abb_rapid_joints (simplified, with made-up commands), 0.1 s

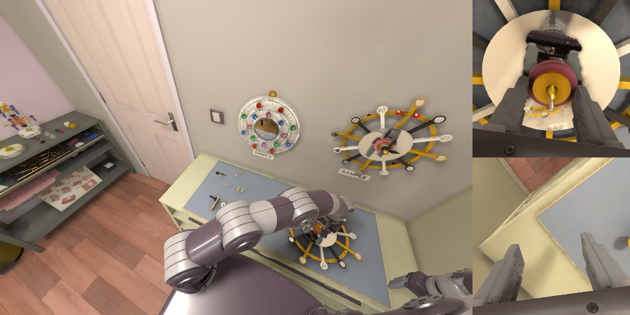R joints 50 25 27 103 0 24 -24, 291 -465 914, 0 0 -100, 44 90 0, 67. L joints -46 59 24 44 -3 48 22, 447 -207 862, 8 -3 -100, 44 90 1, 51. Torso joints 734. Base. Camera 17 30 1613, 64 29 -71, 41 -91 0
T_ROB_R: MoveAbsJ [50.2,24.8,27.4,103.3,0.4,24.2,-24.2], v10, fine, tool0;
T_ROB_R: g_MoveTo 66.7;
T_ROB_L: MoveAbsJ [-46.5,59.3,23.9,44.2,-2.8,48.2,22.1], v10, fine, tool0;
T_ROB_L: g_MoveTo 50.9;
Set_torso [733.9];
Set_base [0.0,0.0,0.0];

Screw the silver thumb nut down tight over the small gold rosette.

T_ROB_L: MoveAbsJ [-46.6,59.1,23.9,44.3,-2.8,48.3,22.1], v10, fine, tool0;
